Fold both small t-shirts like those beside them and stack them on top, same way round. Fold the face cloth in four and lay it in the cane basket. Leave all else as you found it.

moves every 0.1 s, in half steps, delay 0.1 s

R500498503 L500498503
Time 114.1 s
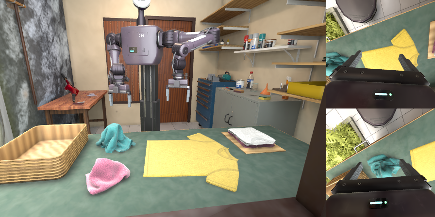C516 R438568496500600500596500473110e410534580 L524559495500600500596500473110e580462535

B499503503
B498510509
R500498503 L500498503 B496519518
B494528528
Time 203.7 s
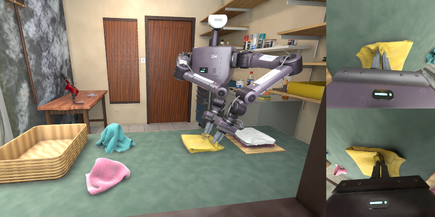C516 R568608482459583461589545504004e534519530 L572608453454589501412454487007e665505470

L500502503
hold
hold
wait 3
R498498504
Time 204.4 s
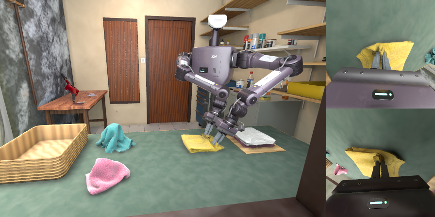C516 R568609482459583461589546503004e535519530 L572609454453588500413453486007e666506470

hold
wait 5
R500498503500500500520 L500496503500500500517
R500496503 L500494503
hold
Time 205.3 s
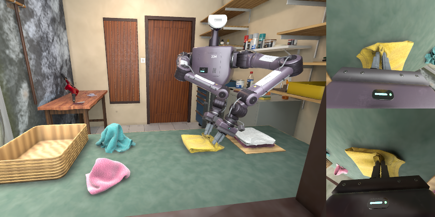C516 R568609482459583461589546504013e534519530 L572609454453588500413453486016e666506470

hold
hold
hold
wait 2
R507498505499498496500 L507498505500502497500
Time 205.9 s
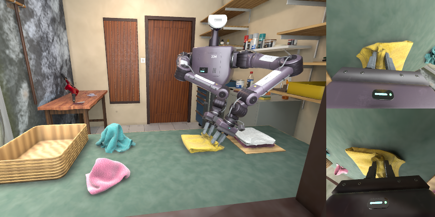C516 R568609482459583461589546504024e535519530 L572609454453588500413453486024e666506470

R515496505499498493500 L517496504500502492500
R525494507498498489500 L525494504502500487500
R534492507498496483500 L532492506502500485500
R528484507500496479500 L528482507502502479500e486478494
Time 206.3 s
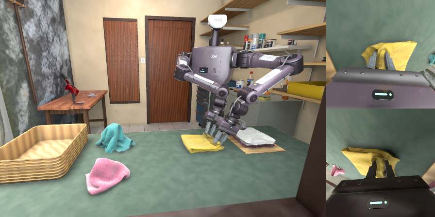C516 R573608483467585460592538505024e532519530 L577608454460592502409461486024e666504470

R518472505501496477500e453492508 L518472505503502476500e468472489
R508460503501496480500 L507460502502500479500
R500454503502496482500 L503454503502500482500
R497452503504496483500 L497450503502502482500
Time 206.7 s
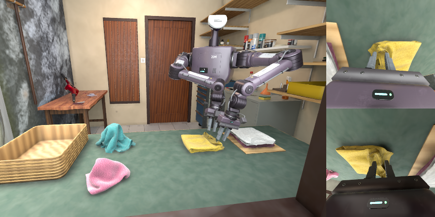C516 R576600483482590460597523508024e521516532 L580600454475597504404476486024e661498468

R491454502504496483504e450472513 L491454502502502479504
R480460499505496482500e444468519 L477460499502500482500
R468468497505496485507 L466468498502500485507
R459476497505498487500 L460476498501500486500
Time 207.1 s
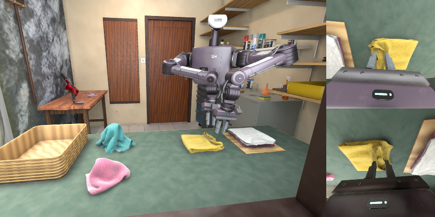C516 R572592483495593463599511512031e509510536 L576592454488599506401489487024e650492466

R458480498506500489503 L456478497501500489510
R456482497506498492500 L455482498502500490500
R456486497505498493504 L455486498502500493504
R453490496504500496500 L455490498500502494500
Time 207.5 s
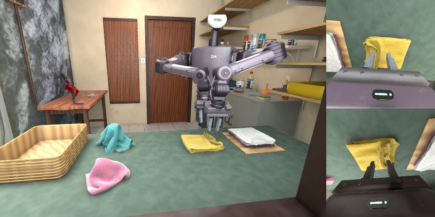C516 R562588481502594467599503513038e499508542 L566588452496600507401497486038e635491465

R451490496504500496503 L453490496499502496503
R451492496506500497500 L452492498500500497500
R452494495504500499503 L452494498500500497503
R456496497503500500500 L456496497
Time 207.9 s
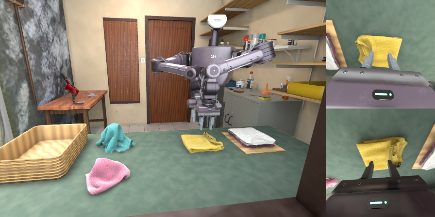C516 R551587480503596471599501514044e493507547 L555587451499600507401500487044e622491467

R463496498503500500500 L465496497
R472498499503500500500 L475496499
R483498499 L483498499
R493498501 L493500501
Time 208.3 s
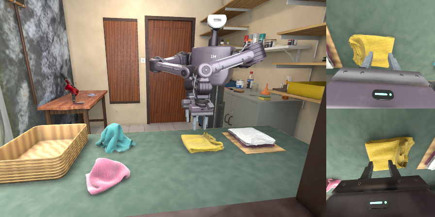C516 R545586479504596472599500514044e491506549 L548586450499600507401500487044e615492469

hold
hold
hold
hold
